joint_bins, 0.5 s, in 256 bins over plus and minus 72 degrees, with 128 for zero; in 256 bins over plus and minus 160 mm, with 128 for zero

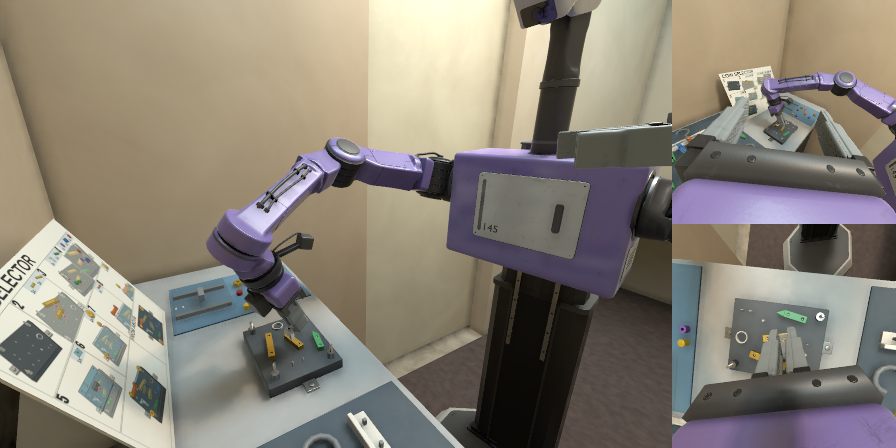R joints 106 19 52 55 -6 -124 63, 557 -208 80, -44 -6 -89, -11 99 -1, 11. L joints 149 84 56 126 -12 -37 141, 446 145 401, 39 -92 -9, -92 -39 -3, 94. Torso joints 714. Base. Camera 822 230 429, -61 -73 -31, -76 65 -2

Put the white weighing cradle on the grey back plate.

122 122 125 119 132 138 138 0 128 128 128 128 128 128 128 255 128 128 128 128
